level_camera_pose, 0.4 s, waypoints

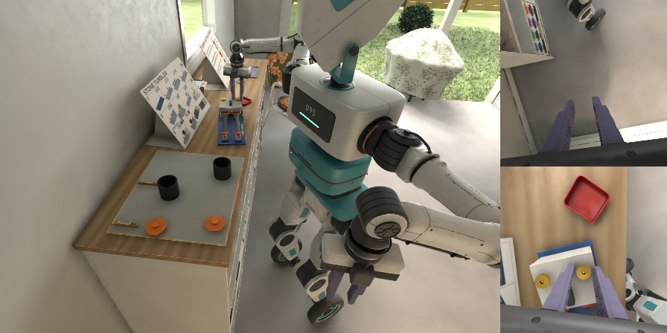R -51 654 1341, 0 100 0, 95 0 -31, 33. L 202 572 274, 0 100 0, 99 0 -17, 32. Base. Camera 750, 1 64 77, 100 -2 0
R487664585500600500595500469033 L550643318500600500599500483032 B500500500

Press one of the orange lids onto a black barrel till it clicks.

R487658585500600500595500469033 L550643319
